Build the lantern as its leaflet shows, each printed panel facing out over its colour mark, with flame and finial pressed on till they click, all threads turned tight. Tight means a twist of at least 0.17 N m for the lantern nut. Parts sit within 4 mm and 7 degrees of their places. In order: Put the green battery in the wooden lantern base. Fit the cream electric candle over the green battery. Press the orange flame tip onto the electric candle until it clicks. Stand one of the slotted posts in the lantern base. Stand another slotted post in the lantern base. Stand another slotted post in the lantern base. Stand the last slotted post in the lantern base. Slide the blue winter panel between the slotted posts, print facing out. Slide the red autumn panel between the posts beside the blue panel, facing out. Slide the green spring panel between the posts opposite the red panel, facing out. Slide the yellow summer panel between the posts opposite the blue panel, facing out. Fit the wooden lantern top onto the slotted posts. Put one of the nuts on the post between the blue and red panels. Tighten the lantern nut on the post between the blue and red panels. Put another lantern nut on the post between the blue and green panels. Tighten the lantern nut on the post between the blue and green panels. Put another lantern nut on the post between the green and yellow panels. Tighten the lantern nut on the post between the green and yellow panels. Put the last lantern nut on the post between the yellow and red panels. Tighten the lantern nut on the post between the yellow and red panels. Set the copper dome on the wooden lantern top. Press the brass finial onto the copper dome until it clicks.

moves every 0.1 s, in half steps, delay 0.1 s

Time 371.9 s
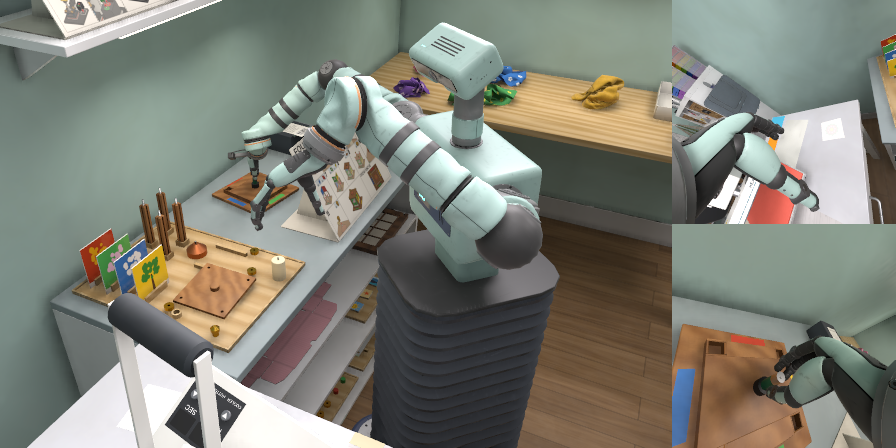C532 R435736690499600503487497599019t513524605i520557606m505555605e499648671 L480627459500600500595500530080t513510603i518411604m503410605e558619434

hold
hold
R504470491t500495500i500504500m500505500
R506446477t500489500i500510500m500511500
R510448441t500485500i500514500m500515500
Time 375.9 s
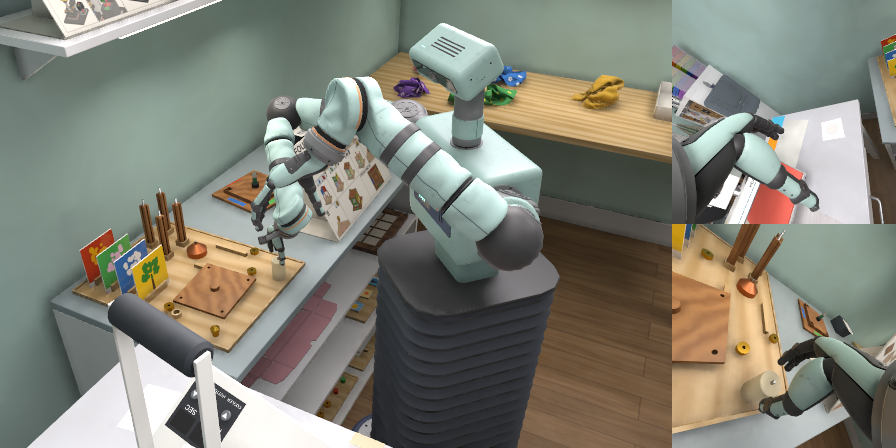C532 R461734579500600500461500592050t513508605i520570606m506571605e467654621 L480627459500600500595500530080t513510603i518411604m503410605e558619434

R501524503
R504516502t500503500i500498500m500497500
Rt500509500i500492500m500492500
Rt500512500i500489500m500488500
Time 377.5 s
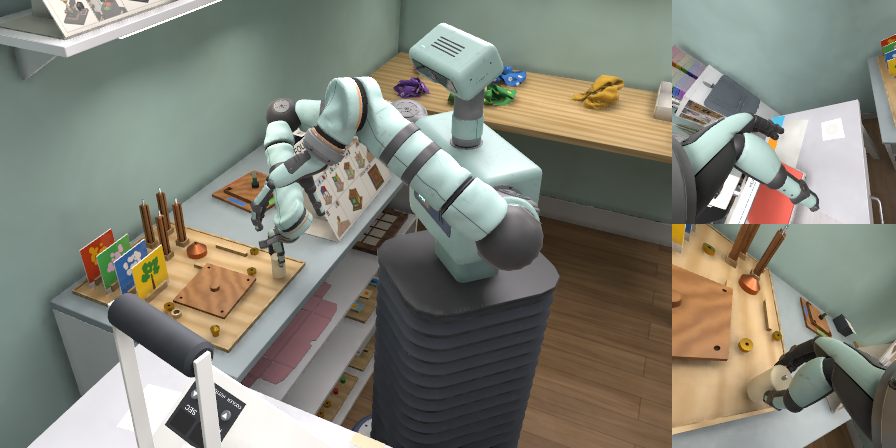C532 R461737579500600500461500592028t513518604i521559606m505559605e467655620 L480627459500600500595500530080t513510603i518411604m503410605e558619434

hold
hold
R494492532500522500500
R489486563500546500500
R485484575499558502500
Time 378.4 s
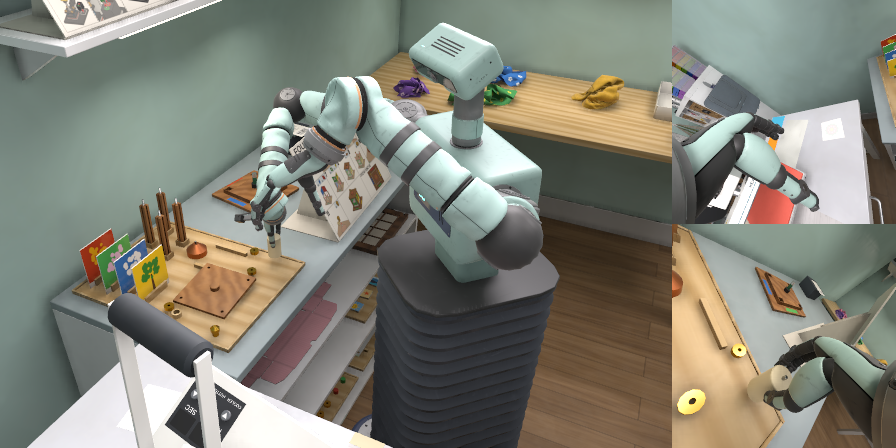C532 R457733598500600499513501599028t513518604i521559606m505560605e471654636 L480627459500600500595500530080t513510603i518411604m503410605e559619434

R488486559500564500500
R490488555500564500500
R491488553502564501500
R490488550502564501500
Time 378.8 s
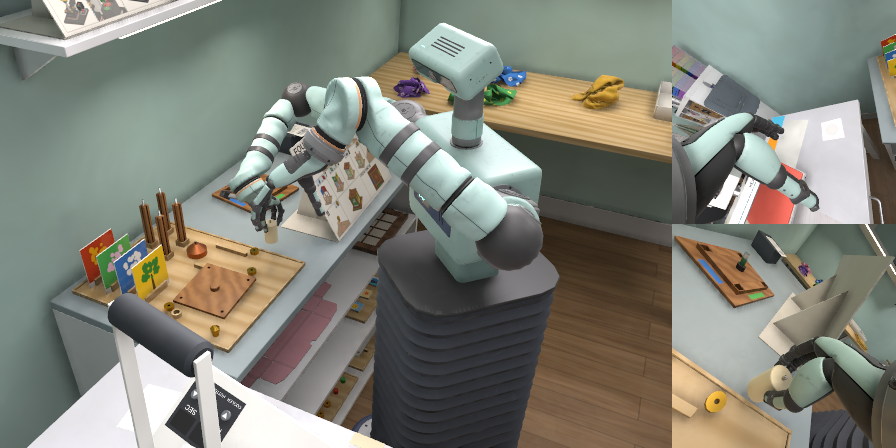C532 R454731611500600500559500581028t513518604i521559606m505560605e476655646 L480627459500600500595500530080t513510603i518411604m503410605e558619434

R491488549500564500500
R492490547500564500500
R491490542500564500500
R491490542500564500500
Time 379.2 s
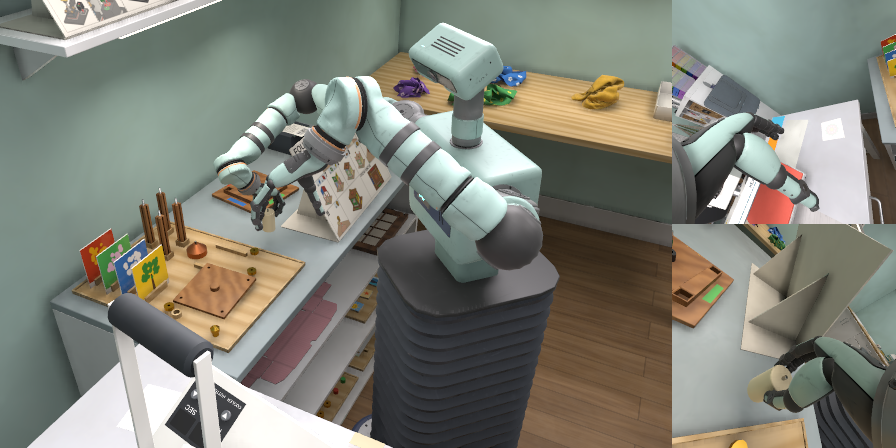C532 R452729622500600500590500543028t512518604i521559606m505559605e481656653 L480627459500600500595500530080t513510603i518411604m503410605e558619434

R493490543500562500500
R493488543500564500500
R491488542500564500500
R491490542501564503500
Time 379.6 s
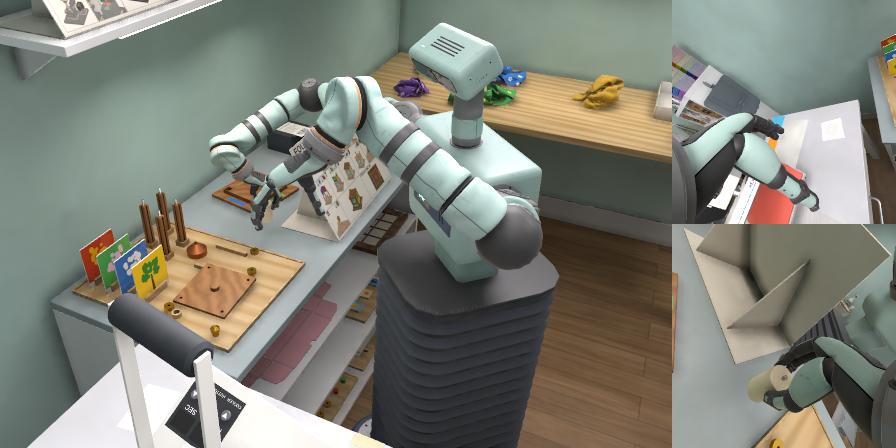C532 R449727631501600500600499494028t512518604i521559606m505559605e486657659 L480627459500600500595500530080t513510603i518411604m503410605e558619434

R491490542501564503500
R493490543500564500500t502517496m500492498
R493490543498564499500
R490488546500564500500i498490498
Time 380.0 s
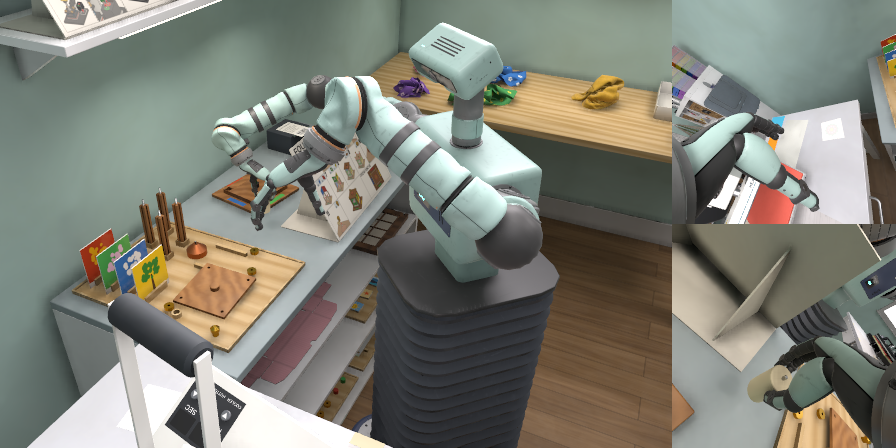C532 R447726641500600500585500447028t512518604i521559606m505559605e492657666 L480627459500600500595500530080t513510603i518411604m503410605e558619434

R489488548500562500500
R491488549499562502500
R491488553501564503500
R489486557502564501500
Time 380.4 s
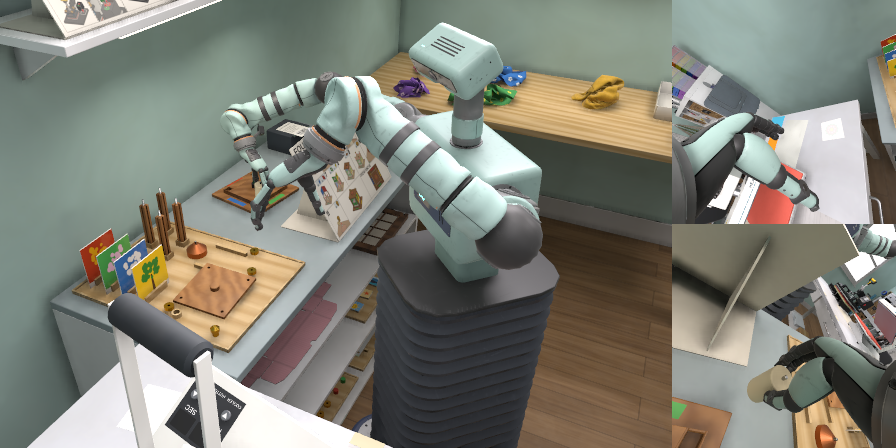C532 R444724651500600500551500414028t513518604i521559606m505560605e498657671 L479627459500600500595500530080t513510603i518411604m503410605e558619434

R488486559500564500500
R487486562499564502500
R485486566501564503500
R485486570502564501500
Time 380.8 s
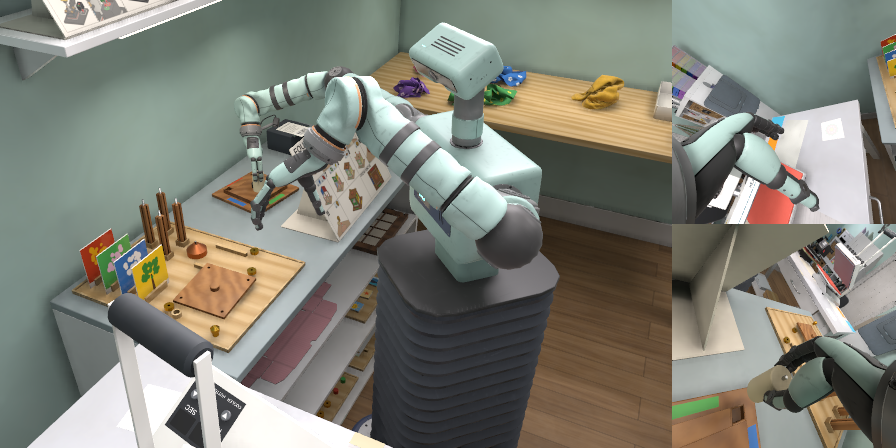C532 R441721665500600500503500400028t513518604i521559606m505560605e504654675 L480627459500600500595500530080t513510603i518411604m503410605e558619434

R485484575500564500500
R484482578499560502500
R485486575501554503500
R490498555502538501500
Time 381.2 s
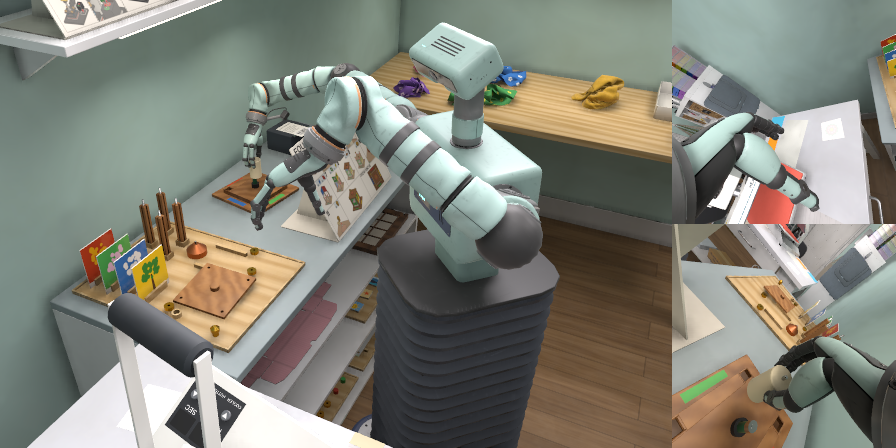C532 R437719681500600499456499410028t513518604i521559606m505560605e508653677 L480627459500600500595500530080t513510603i518411604m503410605e558619434

R495510531502522501500
R499508513
hold
hold
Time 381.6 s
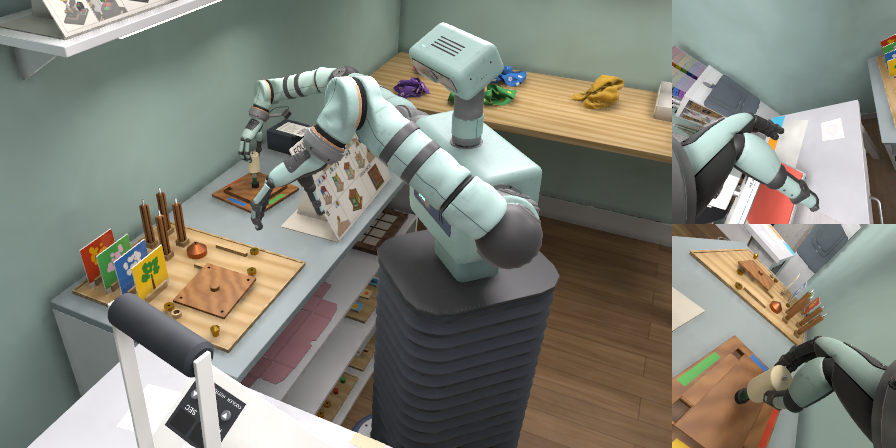C532 R435720690500600500439500421028t513518604i521559606m505560605e508655677 L479627459500600500595500530080t513510603i518411604m503410605e558620434

hold
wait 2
R503496497
R503496495
hold
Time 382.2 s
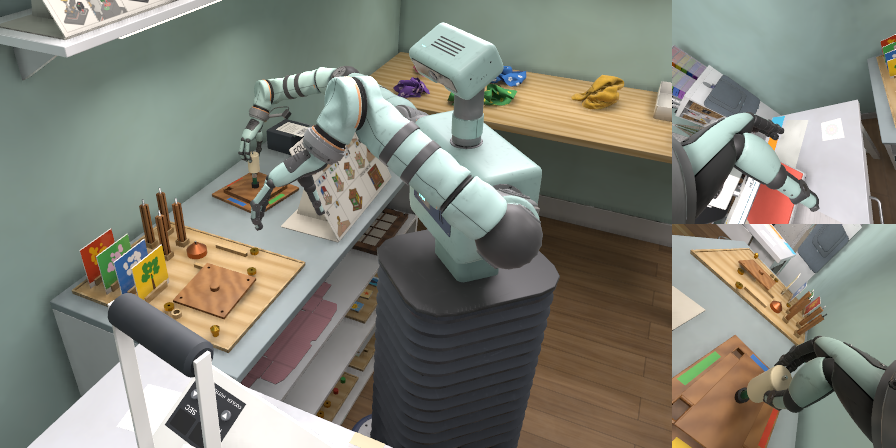C532 R435720690500600500439500420028t513518604i521559606m505560605e508655677 L480627459500600500595500530080t513510603i518411604m503410605e558619434

hold
hold
R504500500
R504504502
R502510501
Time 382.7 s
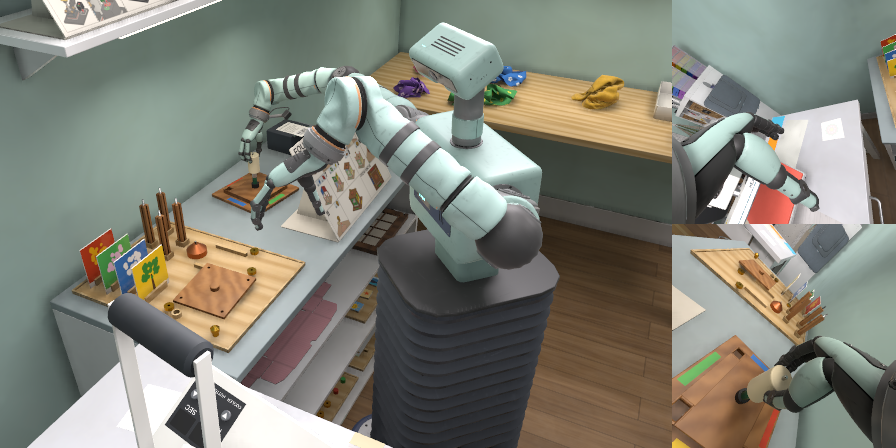C532 R435721690500600500439500420028t513518604i521559606m505560605e508655677 L480627459500600500595500530080t513510603i518411604m503410605e558619434

R503518499
R503522499
R503524499
R503522499
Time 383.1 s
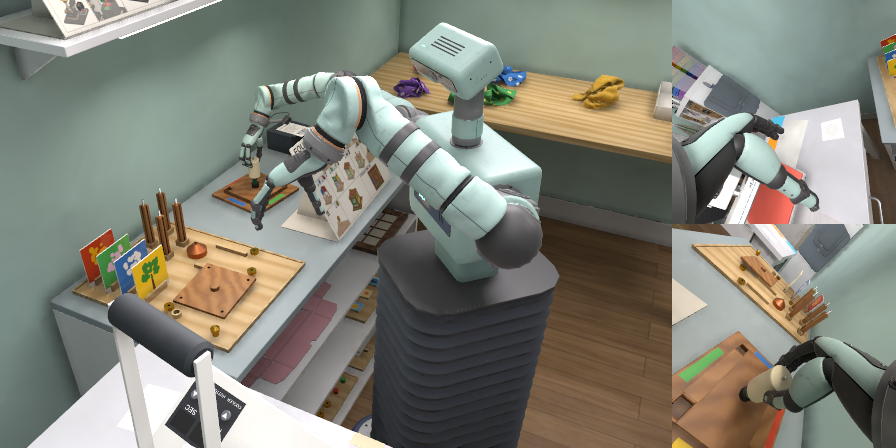C532 R435725690500600500439500420028t513518604i521559606m505560605e507658676 L480627459500600500595500530080t513510603i518411604m503410605e558620434

R503518499
R503514497
R503508499
hold
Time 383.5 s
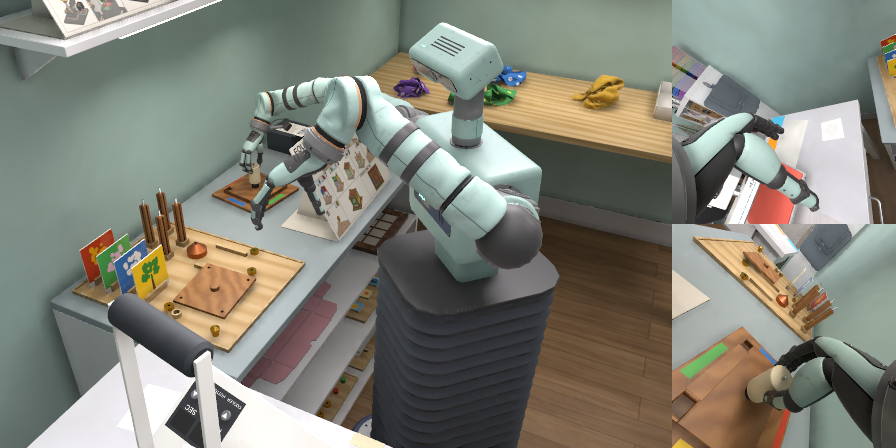C532 R435730690500600500440500420028t513518604i521559606m505560605e506661676 L480627459500600500595500530080t513510603i518411604m503410605e558620434

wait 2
R503496497
R503498497
R503500497
R503502497
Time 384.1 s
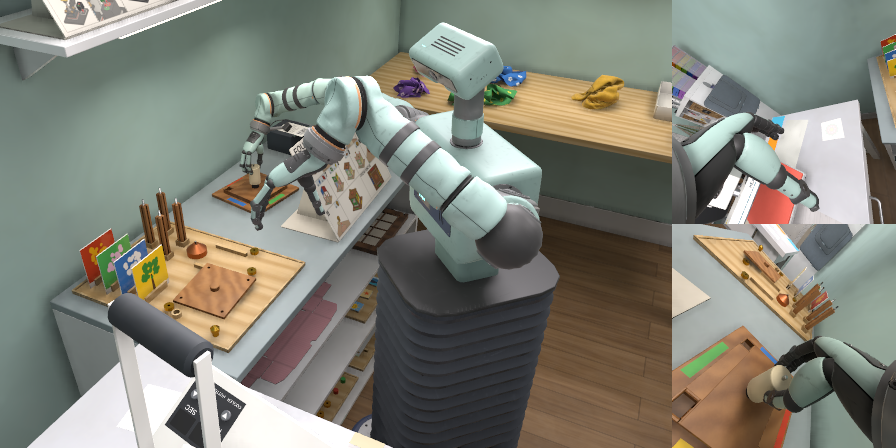C532 R435731690500600500439500420028t513518604i521559606m505560605e506662676 L480627459500600500595500530080t513510603i518411604m503410605e558619434

R503504499
R503502499
hold
hold
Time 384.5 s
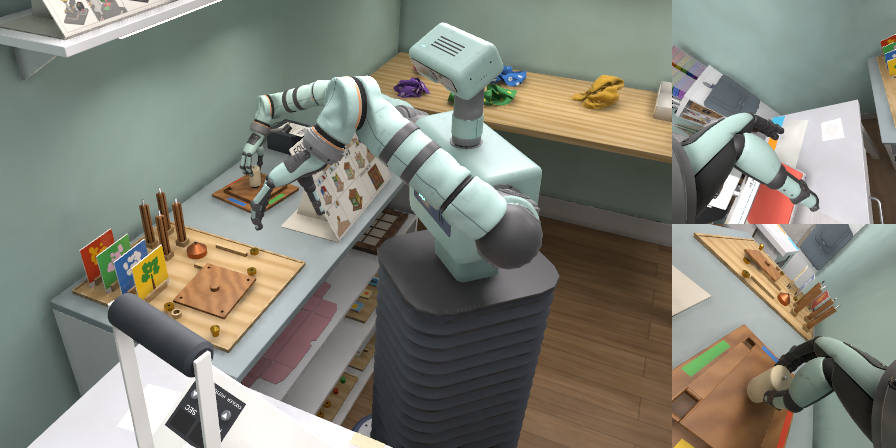C532 R435732690500600500439500420028t513518604i521559606m505560605e505663676 L479627459500600500595500530080t513510603i518411604m503410605e558620434

hold
R503504499
R501510498
R501508498i498489497m500492497
R503506499t501513498i498492498m500494498
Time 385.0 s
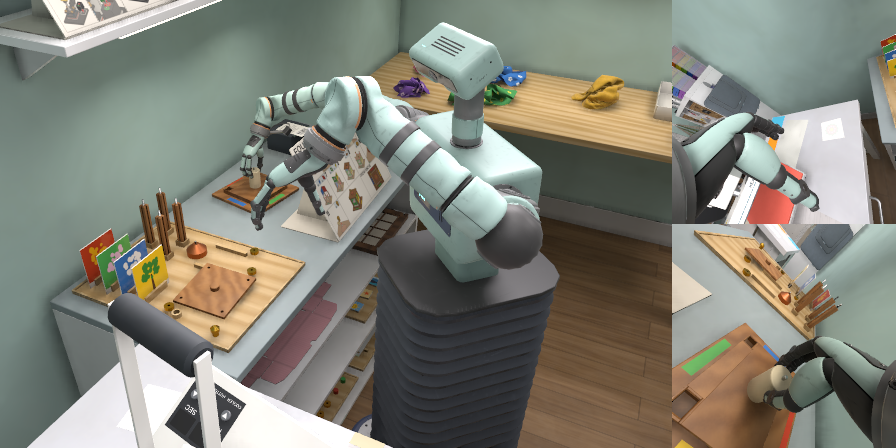C532 R435734690500600500439500420028t513518604i521559606m505560605e505664675 L480627459500600500595500530080t513510603i518411604m503410605e558620434

Rt500504499i499497499m500498499
Rt500499500i500501500m500501500
Ri501502500m500502500
Rt500499500i501502500m500502500
Rt500498500i500503500m500503500
Rt500495500i500507500m500505500
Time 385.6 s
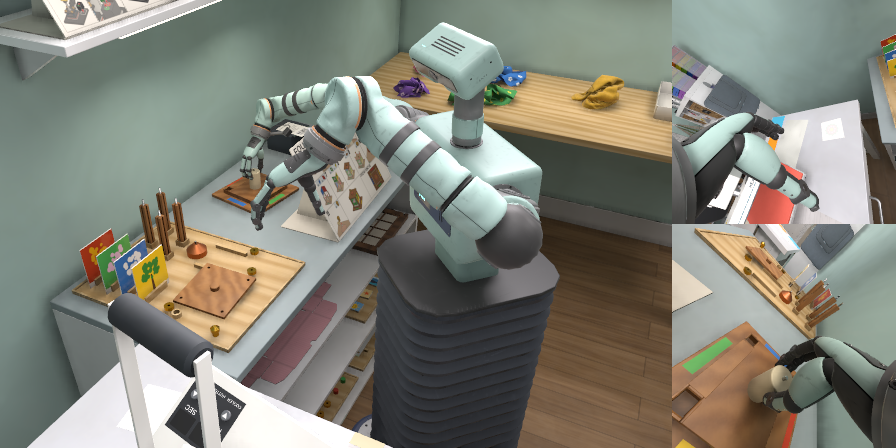C532 R435735690500600500439500420033t512515605i521561606m505562605e505665675 L480627459500600500595500530080t513510603i518411604m503410605e558619434

hold
Rt500498500i500504500
hold
Ri499499500
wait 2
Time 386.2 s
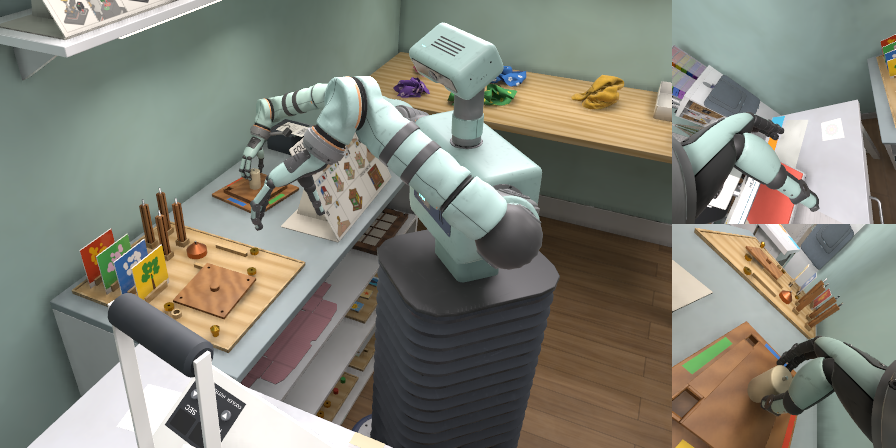C532 R435735690500600500439500420042t512512605i520567606m506566605e505665675 L480627459500600500595500530080t513510603i518411604m503410605e558619434

R503462497500502500500t500506500i500494500m500495500
R500428496500504500500t500505500
R491408487498520504500t500505500i500494500m500495500
R484402477495536506500t500505500m500496500
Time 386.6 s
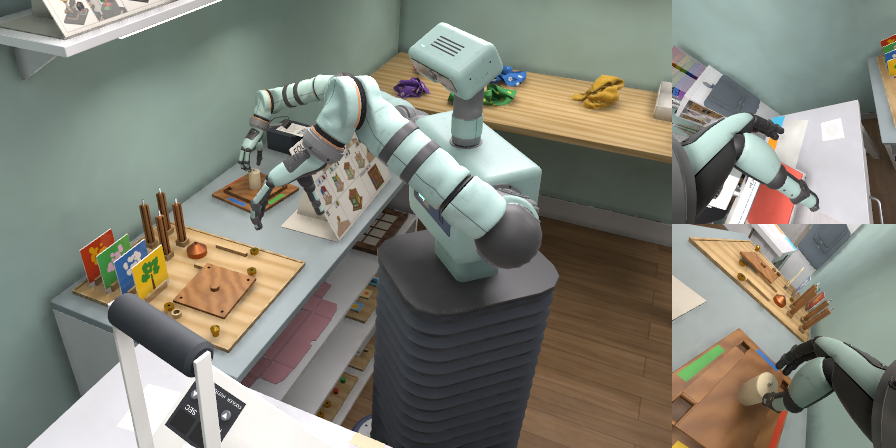C532 R434726689499600500437500423033t512516605i520561606m505562605e507659676 L479627459500600500595500530080t513510603i518411604m503410605e558619434

R485410475494534508500t501504499i500496499m500498499
R490426480494526508500t500501500i500499500m500498500
R496458489496514505500t500501500
R499484497i500501500
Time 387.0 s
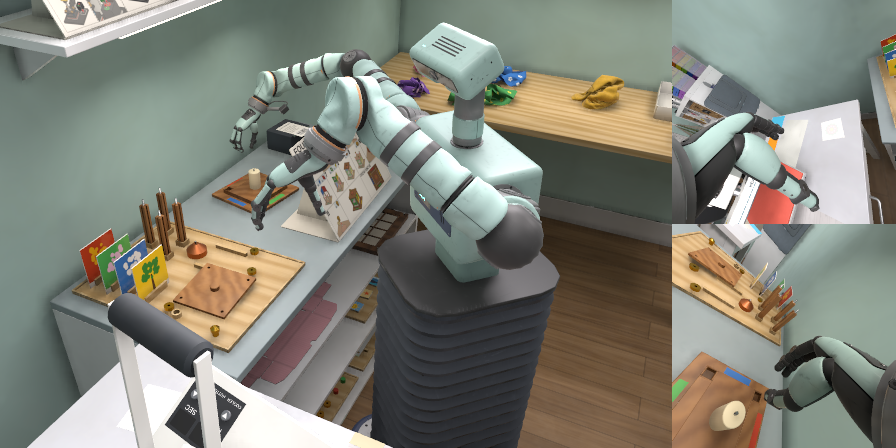C532 R431708685494600498421494439027t513519604i520558606m505559605e514644678 L480627459500600500595500530080t513510603i518411604m503410605e558619434

R500496500
hold
hold
R505496498
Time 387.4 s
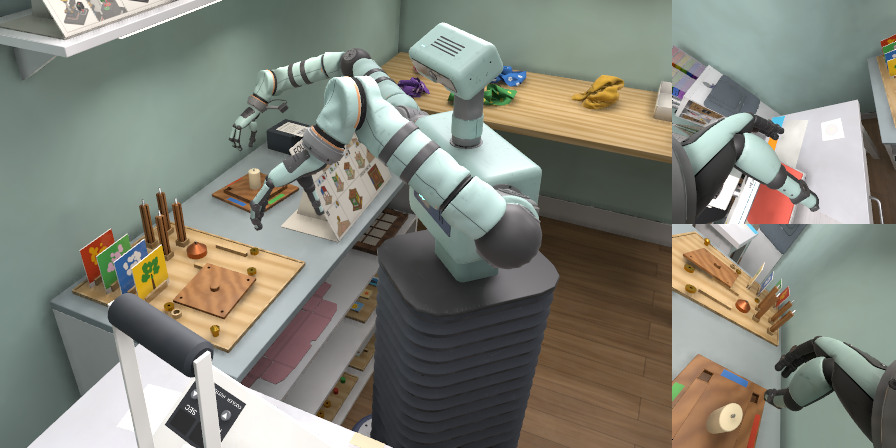C532 R430708685494600497421493440026t513520605i520559605m505559605e515643678 L479627459500600500595500530080t513510603i518411604m503410605e558620434

B501500504
B503499514
B506498527
B509497541
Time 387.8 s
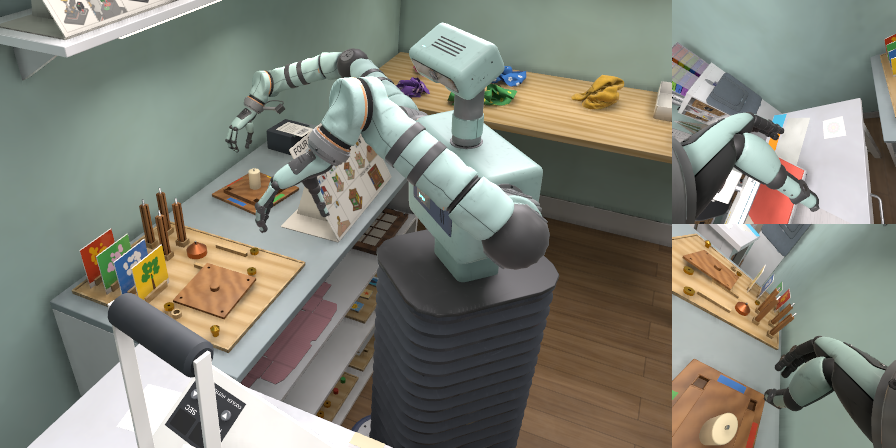C532 R426708681494600497423493437026t513520605i520559605m505559605e512643677 L482627457500600500594500533080t513510603i518411604m503410605e560619433

B512497553
B514497562
B516496568
B516496571
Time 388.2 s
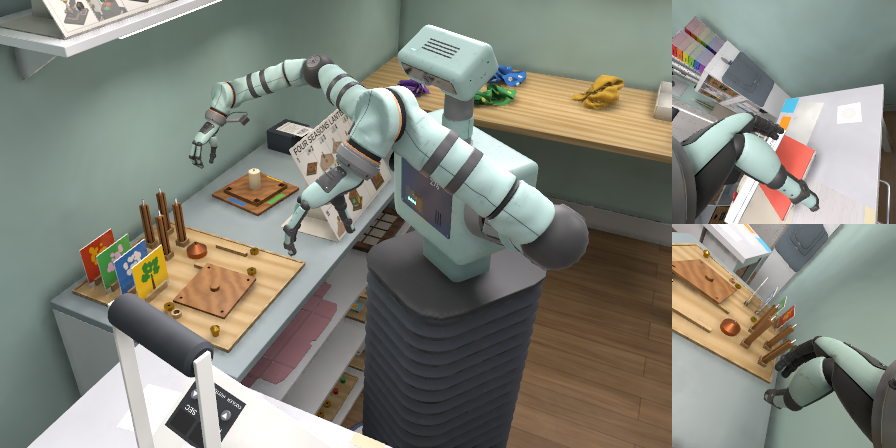C532 R401708654495600496434493425026t513520605i520559605m505559605e489643666 L494627442500600500587500549080t513510603i518411604m503410605e574620433

B516496572
B516496569
B515496563
B512497554
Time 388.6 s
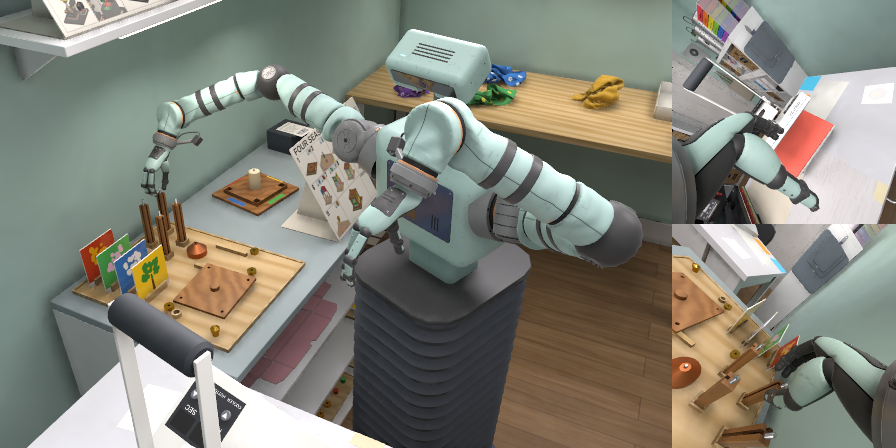C532 R377708614496600495452493413026t513520605i520559605m505559605e460643645 L513627427500600500575500566080t513510603i518411604m503410605e593620435

B509498543
B507498530
B504499516
hold
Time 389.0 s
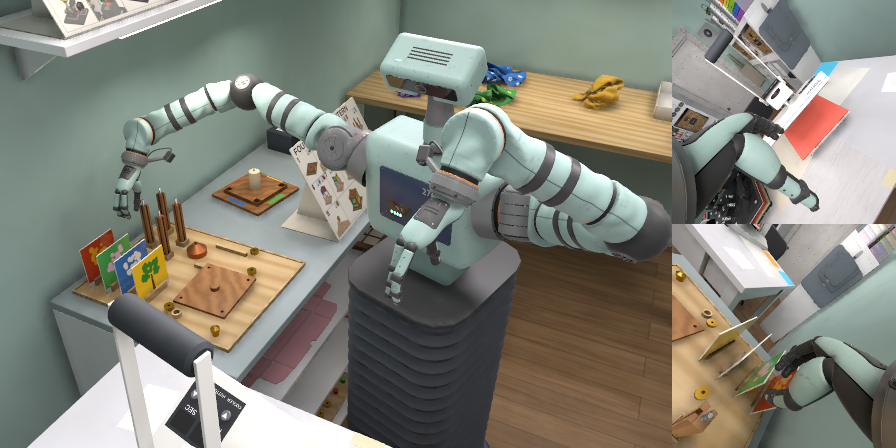C532 R368708591496600494462493408026t513520605i520559605m505559605e445643629 L525627421500600500567500574080t513510603i518411604m503410605e605619439

hold
hold
hold
hold
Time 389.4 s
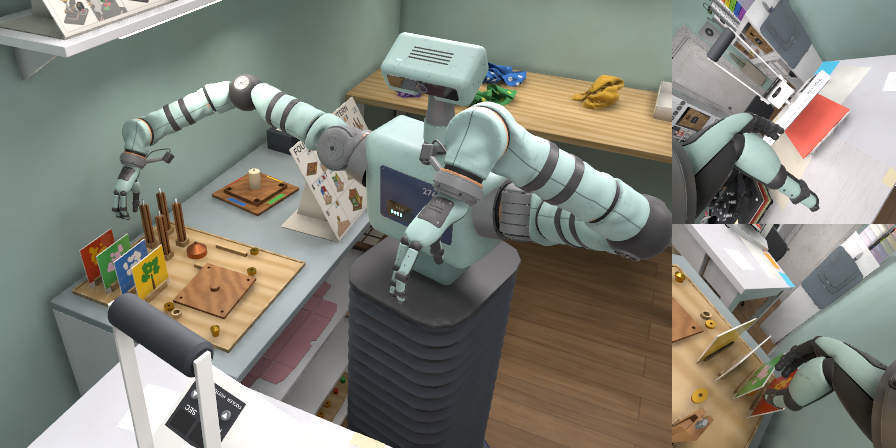C532 R368708591496600494463493408026t513520605i520559605m505559605e444643627 L525627421500600500567500575080t513510603i518411604m503410605e606619439

hold
hold
hold
R501498502
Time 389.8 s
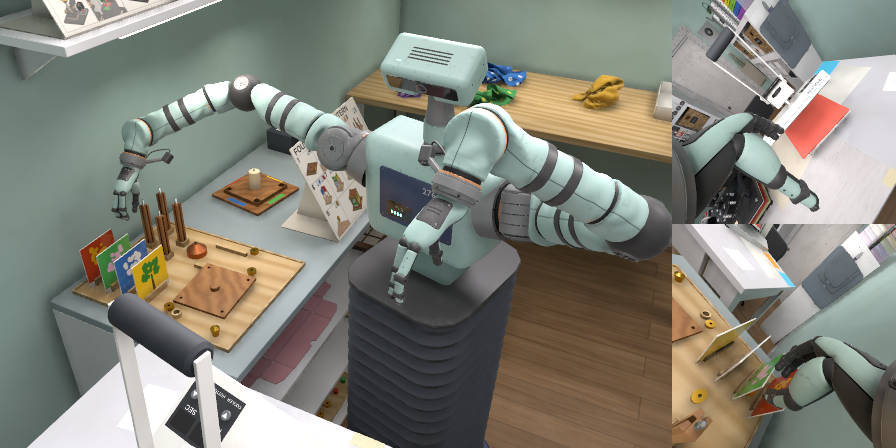C532 R368708590496600494463493408026t513520605i520559605m505559605e444643627 L525627421500600500567500575080t513510603i518411604m503410605e606620439

R486514505500506500500
R471530508500510500500
R467534508501510502500
R473528507499510503500
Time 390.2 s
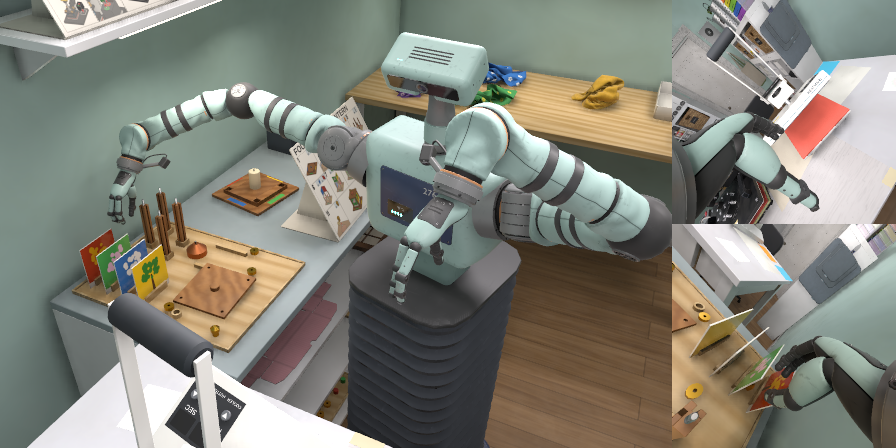C532 R364713592496600494458493409026t513520605i520559605m505559605e442648626 L525627421500600500567500575080t513510603i518411604m503410605e606619439

R486514505
hold
hold
hold
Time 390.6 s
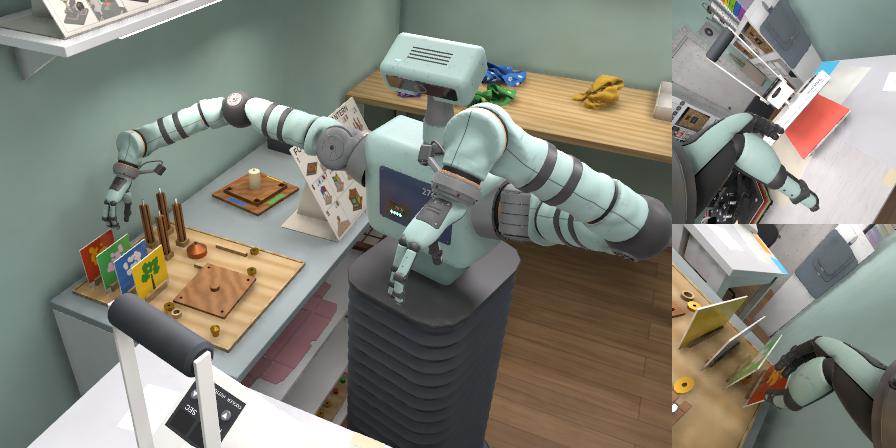C532 R360716592495600494455493411026t513520605i520559605m505559605e440653624 L525627421500600500567500575080t513510603i518411604m503410605e606620439

hold
hold
hold
R501496502
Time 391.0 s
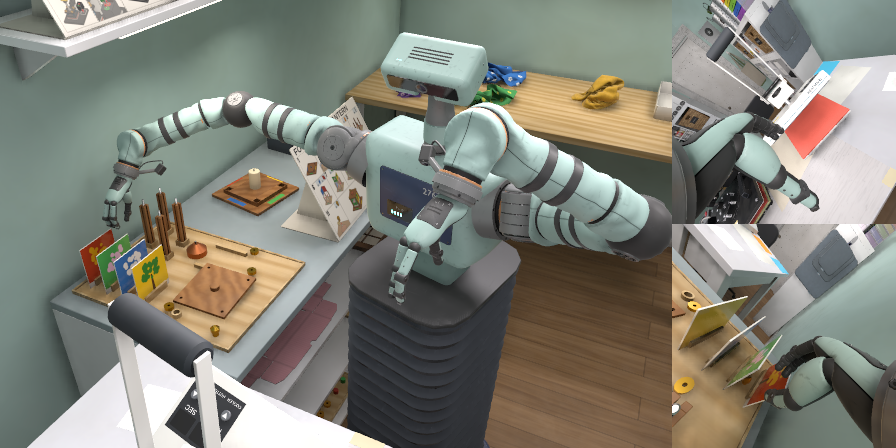C532 R360716592495600494455493411026t513520605i520559605m505559605e440653624 L525627421500600500567500575080t513510603i518411604m503410605e606619439

hold
hold
R498496487502506499500
R491500472503512498500
